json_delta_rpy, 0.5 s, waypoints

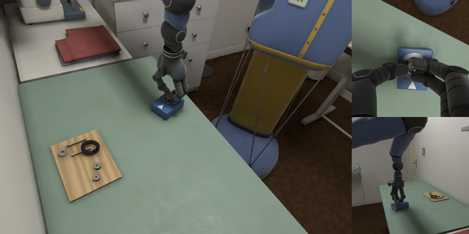R 601 -334 860, -8 0 -100, 16 99 -2, 3, tips 0 -15 159, 15 11 161, -15 11 160. Camera 1200 -42 1433, -64 -27 -72, -48 87 10

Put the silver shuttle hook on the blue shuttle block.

{"arm": {"position": {"x": 3.9, "y": -0.8, "z": -5.8}, "rotation": {"roll": 0.2, "pitch": 2.3, "yaw": 0.1}, "grip": 0.00, "thumb": {"thumb_x": 0.0, "thumb_y": 7.7, "thumb_z": -4.3}, "index": {"index_x": 0.0, "index_y": -5.3, "index_z": -3.1}, "middle": {"middle_x": 0.0, "middle_y": -6.1, "middle_z": -3.1}}}
